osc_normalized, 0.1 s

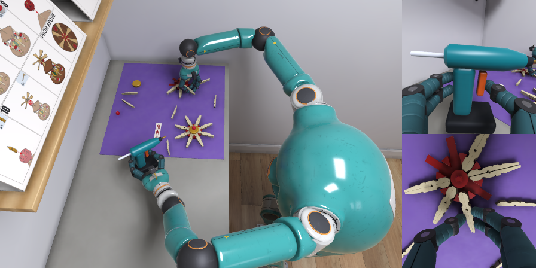R 553 -406 22, 2 -1 -100, -72 -70 0, 9, tips 0 -13 146, 12 11 146, -12 15 147. L 630 28 115, 67 -74 -8, -74 -67 -1, 46, tips 0 32 146, 12 -31 147, -12 -31 147. Base. Camera 311 537 1067, 11 -56 -82, -98 -19 -1

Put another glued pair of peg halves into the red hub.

[0.006, -0.005, -0.005, 0.000, 0.000, 0.000, 1.00, 0.000, 0.000, 0.000, 0.000, 0.000, 0.000, 0.000, 0.000, 0.000, 0.000, 0.000, 0.000, 0.000, 0.000, 0.000, 0.51, 0.000, 0.000, 0.000, 0.000, 0.000, 0.000, 0.000, 0.000, 0.000, 0.000, 0.000, 0.000]
